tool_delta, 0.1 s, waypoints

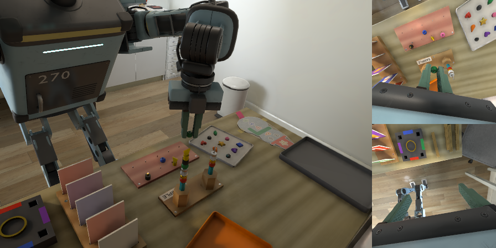R -455 234 370, 0 100 0, -74 0 -67, 110. L 42 346 497, -1 100 0, 99 1 14, 15. Base. Camera 507, 5 55 84, 100 -9 0

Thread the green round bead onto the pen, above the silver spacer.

R500500500 L478551493499500493497 B500499500
